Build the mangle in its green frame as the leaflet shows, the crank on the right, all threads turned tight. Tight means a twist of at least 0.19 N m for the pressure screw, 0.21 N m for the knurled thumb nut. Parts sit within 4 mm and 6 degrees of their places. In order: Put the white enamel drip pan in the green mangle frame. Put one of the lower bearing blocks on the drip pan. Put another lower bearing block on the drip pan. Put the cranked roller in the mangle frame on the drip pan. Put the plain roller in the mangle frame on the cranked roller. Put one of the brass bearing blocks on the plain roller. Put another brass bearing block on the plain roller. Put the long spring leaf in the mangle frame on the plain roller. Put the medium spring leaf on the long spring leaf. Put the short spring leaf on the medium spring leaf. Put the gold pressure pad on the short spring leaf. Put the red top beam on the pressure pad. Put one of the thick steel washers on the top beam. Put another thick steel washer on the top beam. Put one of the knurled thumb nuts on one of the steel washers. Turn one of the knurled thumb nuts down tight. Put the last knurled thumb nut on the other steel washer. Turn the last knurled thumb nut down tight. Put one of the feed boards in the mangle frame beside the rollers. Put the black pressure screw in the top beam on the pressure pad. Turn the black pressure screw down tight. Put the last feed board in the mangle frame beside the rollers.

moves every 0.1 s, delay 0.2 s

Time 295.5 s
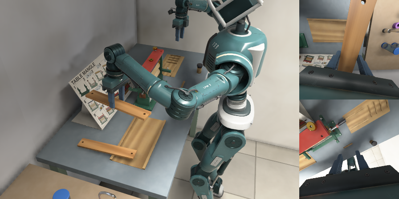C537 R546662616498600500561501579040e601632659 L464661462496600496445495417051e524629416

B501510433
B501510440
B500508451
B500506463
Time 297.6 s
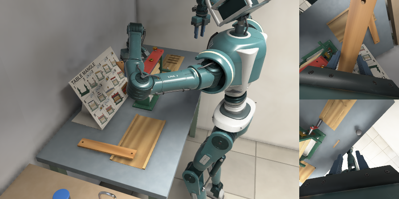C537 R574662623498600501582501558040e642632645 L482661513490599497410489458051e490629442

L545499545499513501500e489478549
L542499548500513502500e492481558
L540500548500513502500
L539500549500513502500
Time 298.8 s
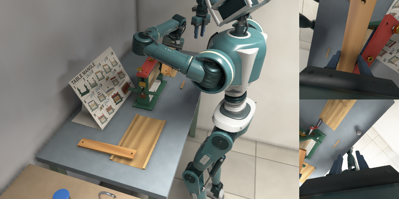C537 R574662623498600501582501558040e642632645 L526674573480598503404480517051e491620509

L495540534501510502500
L497532521501506501500
L498522508
L498511502
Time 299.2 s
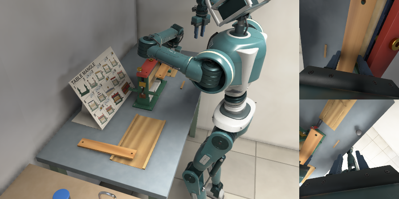C537 R574662623498600501582501558040e642632645 L525692589479598507408478532051e497630521

L499504500
hold
hold
hold
L497500492
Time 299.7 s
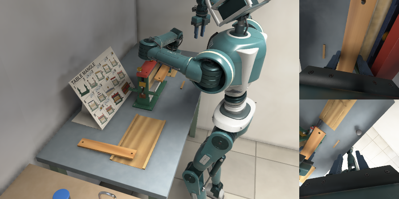C537 R574662623498600501582501558040e642632645 L525696590479597508408478533051e497633522

L494501484
L491501476
L490502470500500501500e486494476
L489504469
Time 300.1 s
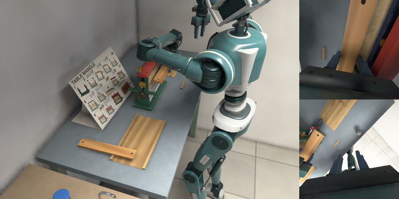C537 R574662623498600501582501558040e642632645 L523697586479597508408478533051e495633519

L490506471
L494509481
L498512493
L500510499
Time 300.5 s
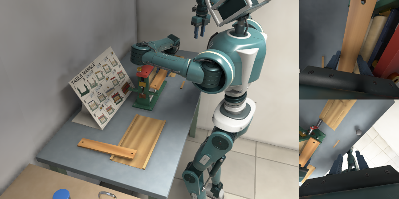C537 R574662623498600501582501558040e642632645 L518699573478597508408477533051e489632508

L500506500
L500503500
L500503500
hold
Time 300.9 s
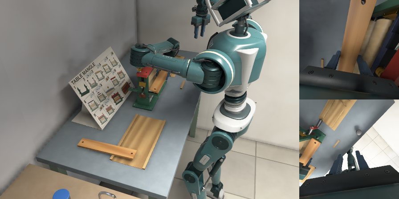C537 R574662623498600501582501558040e642632645 L518703572478597508408477533051e488634507

hold
hold
L500501500
L500503500
L500504500
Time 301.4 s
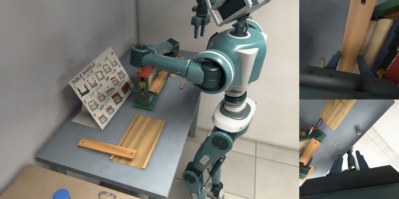C537 R574662623498600501582501558040e642632645 L518703572478597508408477533051e488635507

L500504500
hold
hold
L500501500500500500510
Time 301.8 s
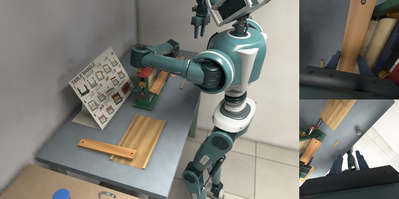C537 R574662623498600501582501558040e642632645 L518705572478597508408477533051e489635507

L500501500500500500509
hold
hold
R501501501500499500523 L500499500
R503510504500493500500 L500493500
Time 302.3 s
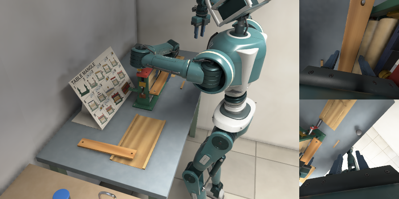C537 R574662623498600501582501558040e642632645 L518705572478597508408477533060e489636508

R505520508500486500500 L501486499
R508529511500478500500 L502479499
R509535514500472500500 L503473499
R510540516500470500500 L506464498
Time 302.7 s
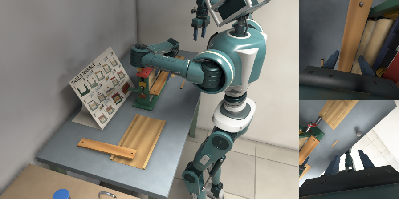C537 R575666625498600501575501566063e645634645 L518702572478597508408477533060e488634507

R511543518500470500500 L506455496
R512544518500469501500 L503451489
R511543517500469501500 L498452481499500498500
R510541516501469500500 L491457470499500496500
